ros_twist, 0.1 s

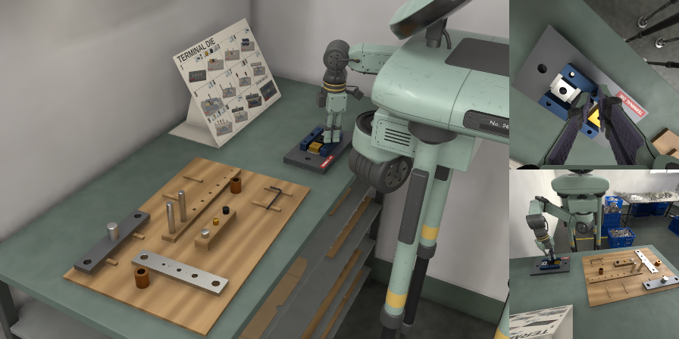R 451 -243 917, -1 -1 -100, -65 76 0, 13. Base. Camera -77 1091 1707, 43 -72 -54, -86 -51 1

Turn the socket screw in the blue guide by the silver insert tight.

twist: {linear: {x: 0.000, y: 0.000, z: 0.000}, angular: {x: 0.00, y: 0.00, z: 0.00}}
gripper: {position: 0.023}
cmd_vel: {linear: {x: 0.000, y: 0.000}, angular: {z: 0.00}}
